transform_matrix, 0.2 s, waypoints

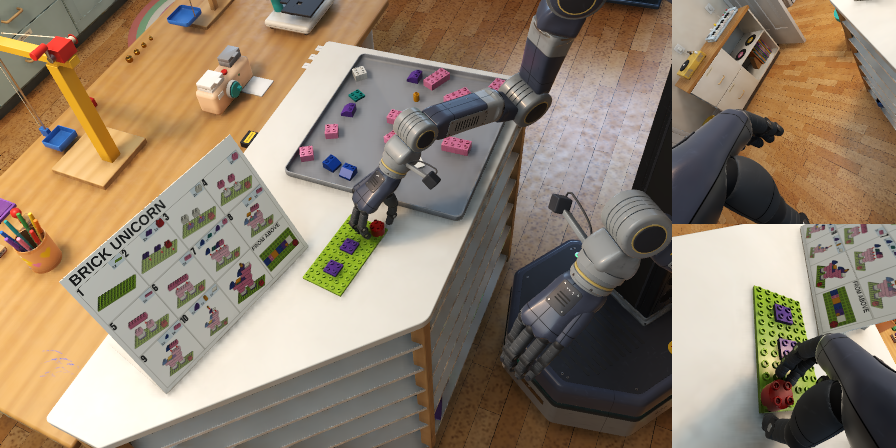R 526 -241 25, 1 0 -100, 100 -4 1, 41, tips 15 20 124, 23 77 125, 6 74 125, -10 41 63, -21 40 56. L 516 232 235, 0 0 -100, -100 0 0, 96, tips 15 12 123, 21 -106 124, 4 -106 125, -13 -107 122, -28 -104 102. Base. Camera 909 553 1139, -22 -59 -78, -86 49 -14
right matrix: 0.040 0.999 0.007 0.526 0.999 -0.040 0.003 -0.241 0.003 0.007 -1.000 0.025; gripper: 0.041; thumb: 0.015 0.020 0.124; index: 0.023 0.077 0.125; middle: 0.006 0.074 0.125; ring: -0.010 0.041 0.063; little: -0.021 0.040 0.056
left matrix: 0.000 -1.000 -0.001 0.516 -1.000 0.000 0.000 0.232 0.000 0.001 -1.000 0.235; gripper: 0.096; thumb: 0.015 0.012 0.123; index: 0.021 -0.106 0.124; middle: 0.004 -0.106 0.125; ring: -0.013 -0.107 0.122; little: -0.028 -0.104 0.102
base: 0.000 0.000 0.000

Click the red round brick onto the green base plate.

right matrix: 0.032 0.999 0.005 0.525 0.999 -0.032 0.003 -0.243 0.003 0.005 -1.000 0.045; gripper: 0.045; thumb: 0.016 0.018 0.125; index: 0.024 0.081 0.126; middle: 0.007 0.076 0.125; ring: -0.010 0.040 0.064; little: -0.021 0.040 0.058
